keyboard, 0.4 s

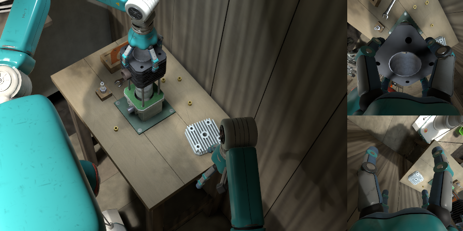R 170 1081 464, 0 100 0, -45 0 89, 126, tips 0 -73 123, 72 0 123, 0 72 123, -72 0 123. L -48 1098 841, -1 100 0, 80 1 60, 101, tips 0 58 124, 58 0 124, 0 -57 124, -57 0 124. Base. Camera 1399, 3 86 50, 100 -4 0

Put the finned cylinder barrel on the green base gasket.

L> f25 w1 x15
